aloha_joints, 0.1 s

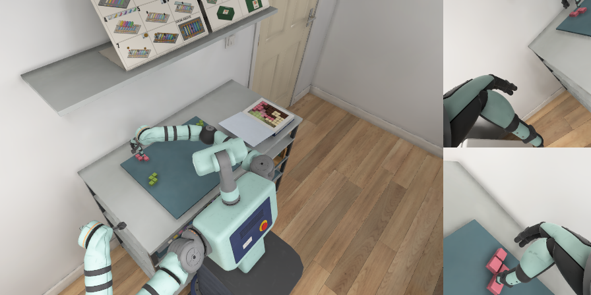R joints 106 23 -65 59 84 -94 89, 693 22 60, -1 1 -100, 100 -2 -1, 61, tips 13 2 104, 18 76 106, 3 76 105. L joints -28 84 89 128 138 -118 74, 338 415 198, 0 0 -100, -100 -10 0, 81, tips 13 10 103, 18 -89 104, 3 -90 105. Torso joints 134. Base. Camera -234 443 1134, 44 -51 -74, -73 -68 3
[-0.494, 1.465, 1.559, 2.242, 2.410, -2.053, 1.289, 1.00, 0.013, 0.010, 0.103, 0.018, -0.089, 0.104, 0.003, -0.090, 0.105, 1.853, 0.410, -1.142, 1.035, 1.457, -1.638, 1.547, 0.76, 0.013, 0.002, 0.104, 0.018, 0.076, 0.106, 0.003, 0.076, 0.105, 0.134, 0.000, 0.000, 0.000]

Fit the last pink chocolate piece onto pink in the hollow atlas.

[-0.495, 1.467, 1.561, 2.243, 2.410, -2.054, 1.292, 1.00, 0.013, 0.010, 0.103, 0.018, -0.089, 0.104, 0.003, -0.090, 0.105, 1.850, 0.416, -1.143, 1.048, 1.452, -1.637, 1.555, 0.76, 0.013, 0.003, 0.104, 0.018, 0.076, 0.106, 0.004, 0.075, 0.105, 0.134, 0.000, 0.001, 0.001]
